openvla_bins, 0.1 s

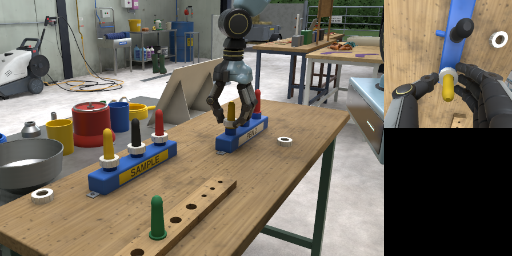R 119 -32 1137, 0 95 31, 91 13 -39, 41, tips 0 -32 176, 30 25 177, 0 32 179, -30 25 177. Base. Camera 425, 0 -95 -31

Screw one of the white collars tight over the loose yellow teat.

128 129 129 128 128 128 44 128 128 128 128 128 128 128 128 128 128 128 128 128 128 128
